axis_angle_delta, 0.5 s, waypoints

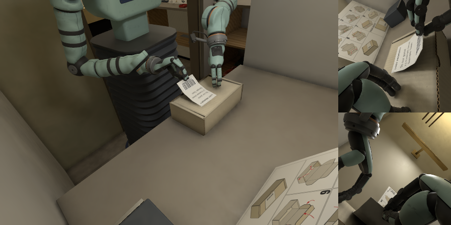R 406 -142 960, 85 -1 -53, 53 -2 84, 0, tips 14 32 102, 18 39 104, 7 40 104. L 464 -58 922, 3 -4 -100, -64 76 -5, 29, tips 13 -19 104, 17 -61 105, 4 -61 105. Base. Camera 775 -571 1286, -57 52 -63, 74 66 -12

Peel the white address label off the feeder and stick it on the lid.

right position: 1.9 0.0 2.5; rotation: 0.03 1.00 0.04 12.7; thumb: 0.2 2.1 -1.0; index: -0.2 -1.5 -0.9; middle: -0.3 -0.6 -0.4
left position: 0.0 0.0 -0.5; rotation: -0.70 -0.71 0.09 0.2; gripper: 3.2; thumb: 0.1 0.2 0.1; index: 0.0 0.0 0.0; middle: 0.0 -0.1 0.0
base: 0.0 0.0 0.0
